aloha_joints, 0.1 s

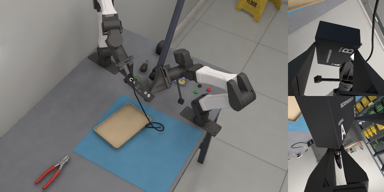R joints 50 -9 101 41 70 4, 245 21 225, 17 75 -64, -85 44 29, 14. L joints 102 -44 158 5 155 -20, 182 92 147, 82 -54 -20, 50 49 72, 74. Camera 1170 733 1395, -56 -38 -74, -62 79 6
[1.774, -0.767, 2.759, 0.092, 2.713, -0.350, 0.99, 0.878, -0.157, 1.760, 0.718, 1.214, 0.076, 0.19]

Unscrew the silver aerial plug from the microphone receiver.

[1.773, -0.767, 2.759, 0.094, 2.715, -0.347, 0.93, 0.716, -0.081, 1.774, 0.685, 0.768, -0.051, 0.14]
